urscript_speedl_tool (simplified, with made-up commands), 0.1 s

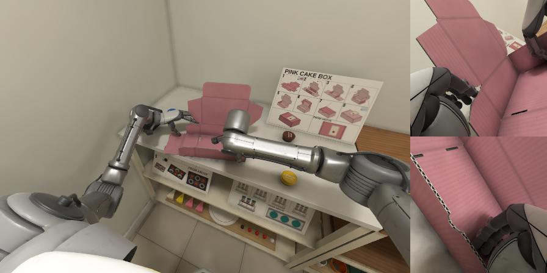R 136 542 456, 27 93 -23, -7 26 96, 52, tips 13 17 134, 25 85 135, 7 85 136, -12 87 131. L -93 529 618, 51 85 15, -79 53 -32, 97, tips 10 -1 135, 25 -115 134, 7 -113 135, -12 -113 131. Base. Head 25 43. Camera 1435, 0 69 73, 100 0 0

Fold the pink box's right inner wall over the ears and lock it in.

right: speedl(in_tool([-0.002, 0.007, 0.015, -0.01, -0.16, -0.02]), a=5)
right: rq_move(141)
right: set_thumb([-0.001, 0.036, -0.005])
right: set_index([0.000, -0.028, 0.000])
right: set_middle([0.001, -0.015, -0.005])
right: set_ring([0.001, -0.029, -0.004])
left: speedl(in_tool([0.000, 0.000, 0.000, 0.00, 0.00, 0.00]), a=5)
left: rq_move(3)
left: set_thumb([0.000, 0.000, 0.000])
left: set_index([0.000, 0.012, -0.002])
left: set_middle([0.000, 0.000, 0.000])
left: set_ring([0.000, 0.000, 0.000])
set_base([0.000, 0.000, 0.00])
set_head([0.00, 0.00])
